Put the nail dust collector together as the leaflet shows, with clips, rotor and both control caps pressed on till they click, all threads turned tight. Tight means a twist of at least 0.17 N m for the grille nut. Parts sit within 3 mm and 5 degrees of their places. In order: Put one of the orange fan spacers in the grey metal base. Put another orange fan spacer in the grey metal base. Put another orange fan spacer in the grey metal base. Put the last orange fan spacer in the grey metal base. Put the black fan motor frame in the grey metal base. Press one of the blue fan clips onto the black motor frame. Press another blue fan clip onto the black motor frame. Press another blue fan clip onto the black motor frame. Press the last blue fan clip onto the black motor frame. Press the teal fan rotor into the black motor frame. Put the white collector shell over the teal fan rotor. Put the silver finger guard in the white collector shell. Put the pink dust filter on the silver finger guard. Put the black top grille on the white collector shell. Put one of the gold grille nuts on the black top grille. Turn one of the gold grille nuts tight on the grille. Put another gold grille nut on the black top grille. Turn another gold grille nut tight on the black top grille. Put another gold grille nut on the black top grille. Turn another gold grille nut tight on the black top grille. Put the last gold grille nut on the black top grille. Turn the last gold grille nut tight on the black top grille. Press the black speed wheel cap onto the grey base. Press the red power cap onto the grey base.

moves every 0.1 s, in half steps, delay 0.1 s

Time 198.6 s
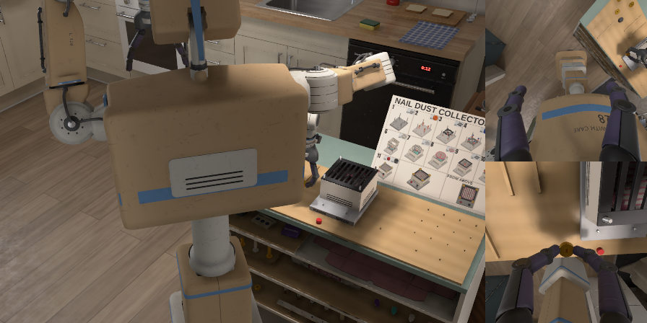C534 R543758604499600501581501442018t500483645i500518646e586661595 L440647582500600500597500523126t500575646i500426647e401581538

R534436502500420500500
R536454504500418500500
R536470504498418498500
R532480504498420498500
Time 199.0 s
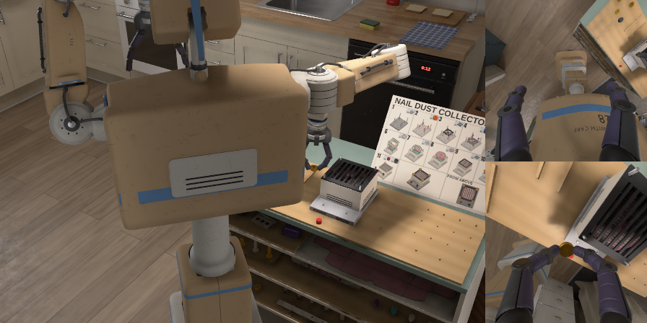C534 R551746605499600500600501499018t500483646i500518646e594653589 L440647582500600500597500523126t500575646i500426647e401581538

R532482504500420500500
R528484502500432500500
R520488500500450500500
R512496500500468500500
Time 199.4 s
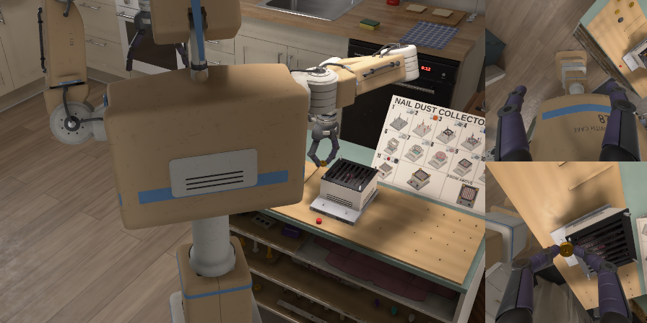C534 R558743606500600500586501551018t500483646i500518646e599651583 L440647582500600500597500523126t500575646i500426647e401581538

R506506498500484498500
hold
hold
R498496498502500500500
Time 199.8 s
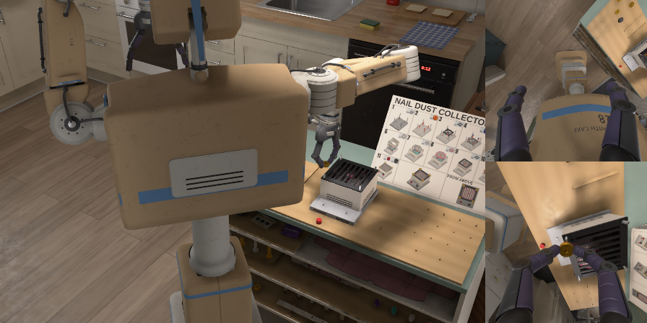C534 R559744606500600499579500561018t500483645i500518646e599651583 L439647582500600500597500523126t500575646i500426647e401581538

hold
hold
hold
hold
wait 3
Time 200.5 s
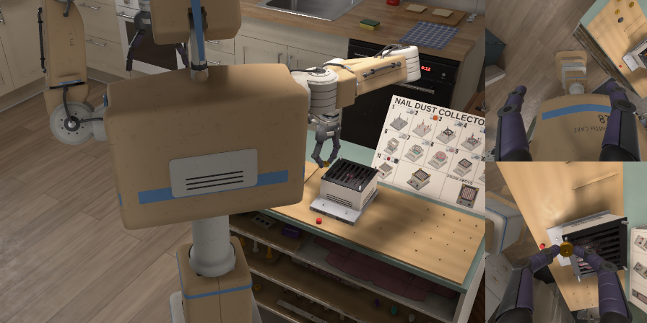C534 R559744606500600500579500561018t500483646i500518646e599651582 L440647582500600500597500523126t500575646i500426647e401581538

R498510496
R496524498
R498528498e490506512
R498526496
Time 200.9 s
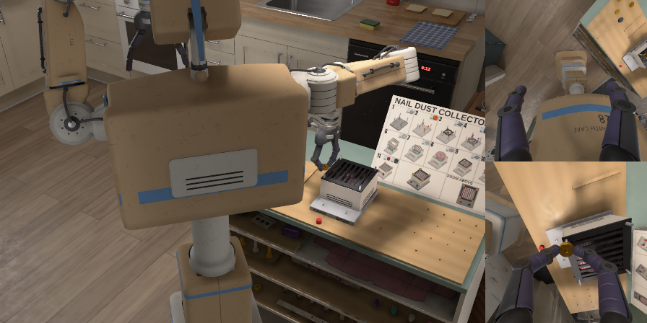C534 R559748606500600500579500561018t500483646i500518646e599652583 L440647582500600500597500523126t500575646i500426647e401581538

R498520498
R498514496
R498512498
R498510498
